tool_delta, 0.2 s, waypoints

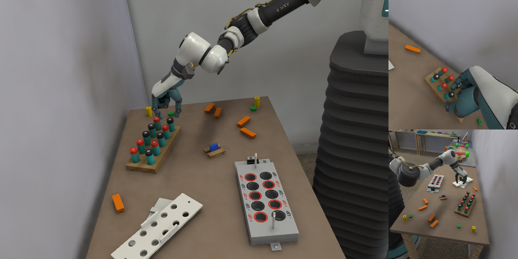R -130 490 842, 2 100 1, -100 2 -1, 20, tips 15 23 124, 15 71 125, 6 43 74, -10 40 66, -21 39 60. Base. Camera 667, -6 55 83, 99 10 0

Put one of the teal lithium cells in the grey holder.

R489511497498501505499t500500500i500500500m500500499r500500500 B500500500
